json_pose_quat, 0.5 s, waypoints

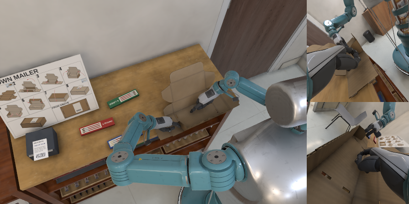R 442 -8 810, 15 5 -99, -1 100 5, 0, tips 33 78 95, 29 110 121, 5 40 64. L 388 216 812, 1 -21 -98, 0 98 -21, 0, tips 33 -78 95, 30 -109 122, 6 -40 64. Base. Camera -40 516 1964, 45 -23 -87, -40 -91 3
{"right": {"position": [0.442, -0.008, 0.810], "rotation": [0.077, -0.003, 0.997, 0.025], "gripper": 0.000, "thumb": [0.033, 0.078, 0.095], "index": [0.029, 0.110, 0.121], "middle": [0.005, 0.040, 0.064]}, "left": {"position": [0.388, 0.216, 0.812], "rotation": [0.004, 0.000, 0.994, -0.105], "gripper": 0.000, "thumb": [0.033, -0.078, 0.095], "index": [0.030, -0.109, 0.122], "middle": [0.006, -0.040, 0.064]}, "base": [0.000, 0.000, 0.000]}

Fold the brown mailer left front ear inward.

{"right": {"position": [0.442, -0.015, 0.799], "rotation": [0.077, -0.006, 0.997, 0.000], "index": [0.028, 0.091, 0.126], "middle": [0.005, 0.040, 0.065]}, "left": {"position": [0.375, 0.161, 0.806], "rotation": [0.002, 0.002, 0.994, -0.106], "index": [0.028, -0.110, 0.121]}}
